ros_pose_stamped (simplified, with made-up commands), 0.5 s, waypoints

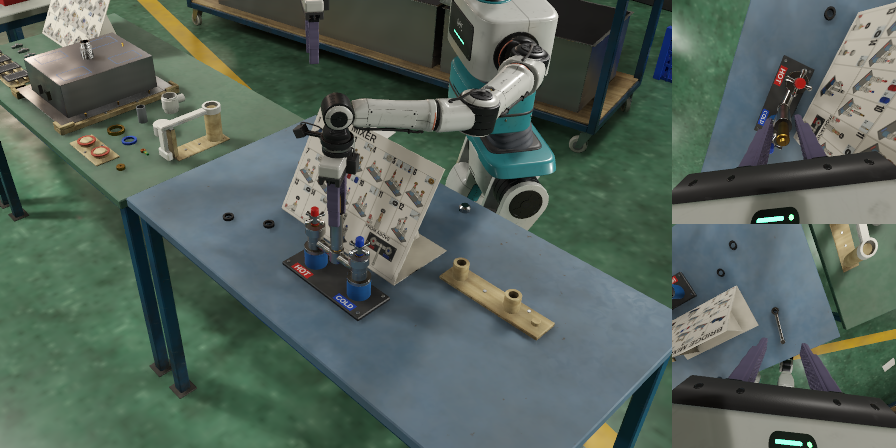R 538 -41 344, 0 0 -100, 0 -100 0, 62. L 550 490 197, 0 0 -100, -40 -92 0, 40. Base. Camera 739 1784 1168, -11 -79 -61, -99 14 0
right_pose: {position: {x: 0.5376, y: -0.0410, z: 0.3440}, orientation: {x: 1.000, y: 0.001, z: 0.001, w: 0.000}}
right_gripper: {position: 0.0616}
left_pose: {position: {x: 0.5496, y: 0.4899, z: 0.1967}, orientation: {x: -0.979, y: 0.205, z: -0.001, w: 0.001}}
left_gripper: {position: 0.0400}
base: {forward: 0.0000, left: 0.0000, turn_left: 0.000}

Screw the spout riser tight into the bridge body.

right_pose: {position: {x: 0.5376, y: -0.0408, z: 0.3439}, orientation: {x: 1.000, y: 0.001, z: 0.001, w: 0.000}}
left_pose: {position: {x: 0.5497, y: 0.4899, z: 0.1964}, orientation: {x: -0.985, y: 0.173, z: -0.001, w: 0.002}}
left_gripper: {position: 0.0180}
base: {forward: 0.0001, left: 0.0001, turn_left: 0.000}
